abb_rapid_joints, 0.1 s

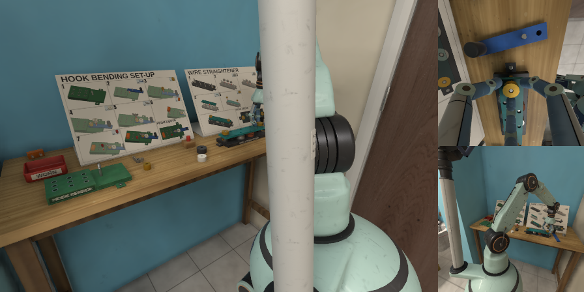R joints 51 26 93 10 54 168, 316 -410 58, 0 -2 -100, -71 70 -2, 37, tips 0 -26 146, 23 13 147, -23 13 147. Torso joints 200. Base. Camera -162 439 364, 59 -70 -41, -76 -65 2
MoveAbsJ [51.4,26.0,92.8,9.5,54.1,168.4], vmax, fine, tool0;
g_MoveTo 36.7;
Set_thumb [0.0,-26.2,146.1];
Set_index [22.7,13.3,146.6];
Set_middle [-22.9,13.1,147.0];
Set_torso [200.0];
Set_base [0.0,0.0,0.0];

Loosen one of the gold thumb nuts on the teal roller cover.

MoveAbsJ [51.4,26.0,92.9,9.6,54.0,168.2], vmax, fine, tool0;
g_MoveTo 29.8;
Set_thumb [0.0,-22.2,147.1];
Set_index [18.7,10.3,146.6];
Set_middle [-17.9,10.1,147.0];
Set_base [-0.3,-0.2,0.0];
